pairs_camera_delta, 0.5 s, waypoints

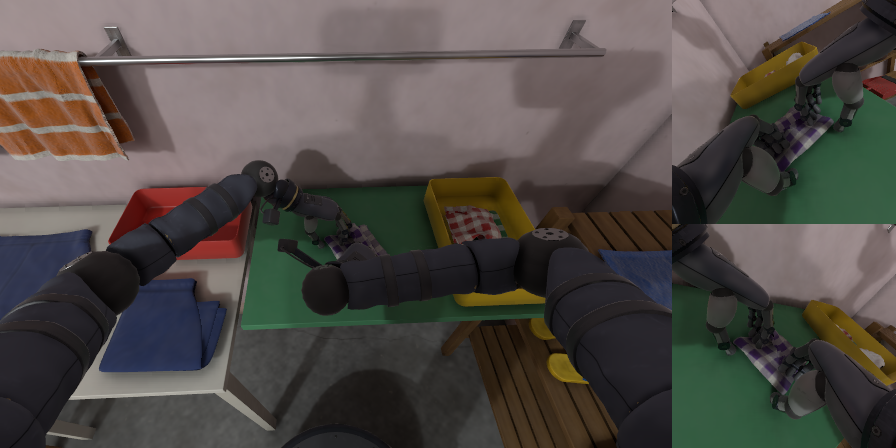R 31 102 670, -5 43 90, 64 -68 36, 33, tips 15 23 124, 21 71 125, 4 71 125, -12 71 122, -27 73 110. L -12 41 721, 19 75 64, -97 23 2, 33, tips 15 -23 124, 21 -71 125, 4 -71 125, -13 -70 122, -28 -73 109. Base. Head 0 50. Camera 1418, 0 -64 -77

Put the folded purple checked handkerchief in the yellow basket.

R: position x=+3 y=-2 z=+3 rotation rx=-0.2 ry=-0.1 rz=+0.1 grip=-15 thumb thumb_x=+0 thumb_y=+6 thumb_z=+0 index index_x=+0 index_y=-5 index_z=+0 middle middle_x=+0 middle_y=-4 middle_z=+0 ring ring_x=+0 ring_y=-5 ring_z=+0 little little_x=+0 little_y=-6 little_z=+0 | L: position x=+4 y=+2 z=+3 rotation rx=-0.1 ry=-0.5 rz=+0.4 grip=-23 thumb thumb_x=+1 thumb_y=-17 thumb_z=-3 index index_x=+0 index_y=+9 index_z=-2 middle middle_x=+0 middle_y=+6 middle_z=-1 ring ring_x=+0 ring_y=+6 ring_z=+0 little little_x=+0 little_y=+8 little_z=+0 | base forward=+0 left=+0 turn_left=+0.0 | head pan=+0.1 tilt=+0.0
